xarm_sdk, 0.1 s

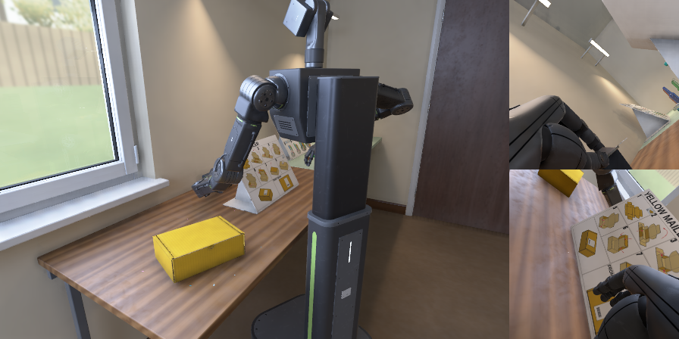R 282 -253 157, 0 0 -100, 25 97 0, 80, tips 13 -7 104, 17 86 105, 3 86 105, -11 86 102, -24 85 87. L 553 119 81, 51 -70 -51, -30 41 -86, 0, tips 12 -34 104, 14 -44 106, 5 -37 56, -9 -34 50, -18 -34 45. Base. Camera -750 720 552, 82 -49 -29, -52 -86 -1
right.set_servo_cartesian([282.4, -253.3, 156.6, -179.9, -0.1, 165.5])
right.set_gripper_position(839)
right.move_thumb(12.8, -6.5, 104.5)
right.move_index(17.5, 85.6, 105.4)
right.move_middle(3.5, 85.7, 105.3)
right.move_ring(-11.1, 86.3, 102.1)
right.move_little(-23.6, 85.4, 87.1)
left.set_servo_cartesian([552.6, 118.5, 81.5, -120.3, -0.1, -143.8])
left.set_gripper_position(0)
left.move_thumb(12.3, -33.9, 104.3)
left.move_index(14.2, -44.1, 105.6)
left.move_middle(5.4, -36.7, 56.5)
left.move_ring(-8.7, -34.3, 50.3)
left.move_little(-18.2, -33.8, 45.5)
base.move(0.0, 0.0, 0.0)

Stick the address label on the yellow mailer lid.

right.set_servo_cartesian([282.2, -253.1, 156.8, -179.8, 0.0, 165.5])
right.set_gripper_position(835)
right.move_thumb(13.0, -5.8, 104.6)
right.move_index(17.4, 85.7, 105.4)
right.move_middle(3.0, 85.5, 105.4)
right.move_ring(-10.7, 85.7, 102.1)
right.move_little(-23.6, 85.0, 88.0)
left.set_servo_cartesian([547.8, 116.6, 100.7, -120.3, 0.0, -143.8])
left.set_gripper_position(5)
left.move_thumb(13.4, -37.6, 103.0)
left.move_index(15.5, -36.7, 103.1)
left.move_middle(5.3, -36.7, 56.4)
left.move_ring(-8.7, -35.3, 49.3)
left.move_little(-17.8, -33.8, 45.3)
base.move(0.1, -0.1, 0.0)
